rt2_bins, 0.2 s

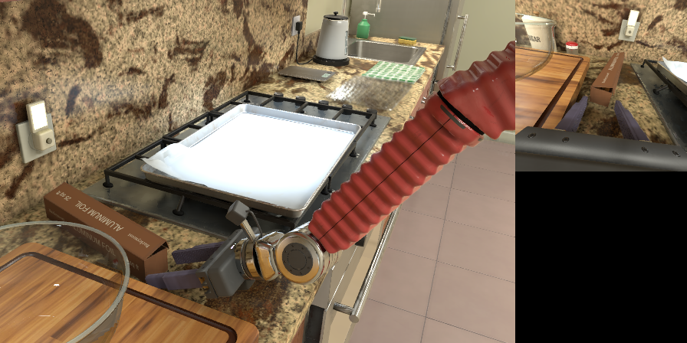R 523 491 15, 73 52 -45, 58 -81 0, 65. Camera -106 695 530, 77 -46 -44, -49 -87 5

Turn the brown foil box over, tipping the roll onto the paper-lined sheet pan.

0 139 136 127 128 128 128 125
